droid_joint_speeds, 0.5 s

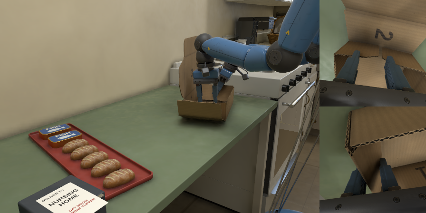R joints 13 -6 101 11 -72 -18, 483 -269 831, 42 9 -90, -7 99 7, 29. L joints -28 15 85 5 -103 -57, 455 -6 864, -8 -4 -100, 99 7 -8, 50. Torso joints 744. Base. Camera 180 1041 1172, 40 -87 -30, -91 -42 -2

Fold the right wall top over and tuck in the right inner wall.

[-0.01, 0.00, -0.11, -0.09, 0.15, -0.03, 0.83, 0.00, 0.01, -0.01, 0.00, 0.00, 0.00, 0.46, 0.000, 0.000, 0.000, 0.000]
